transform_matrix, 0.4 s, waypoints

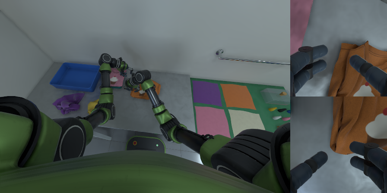R 507 146 103, 17 10 -98, 12 -99 -8, 30, tips 0 -24 145, 12 23 146, -12 23 146. L 665 205 108, 23 -22 -95, 17 -95 27, 30, tips 0 24 145, 12 -23 146, -12 -24 146. Base. Head 5 62. Camera 98 7 784, 46 4 -88, 9 -100 0
right matrix: 0.978 0.115 0.173 0.507 0.098 -0.990 0.104 0.146 0.183 -0.084 -0.979 0.103; gripper: 0.030; thumb: 0.000 -0.024 0.145; index: 0.012 0.023 0.146; middle: -0.012 0.023 0.146
left matrix: 0.957 0.171 0.232 0.665 0.224 -0.948 -0.225 0.205 0.182 0.267 -0.946 0.108; gripper: 0.030; thumb: 0.000 0.024 0.145; index: 0.012 -0.023 0.146; middle: -0.012 -0.024 0.146
base: 0.000 0.000 0.000
head: 0.089 1.083

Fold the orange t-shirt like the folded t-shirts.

right matrix: 0.988 -0.031 0.149 0.517 -0.046 -0.995 0.093 0.098 0.146 -0.098 -0.984 0.108; thumb: 0.000 -0.025 0.145
left matrix: 0.931 0.309 0.194 0.665 0.347 -0.915 -0.205 0.202 0.114 0.258 -0.959 0.107; index: 0.012 -0.022 0.146; middle: -0.012 -0.023 0.146
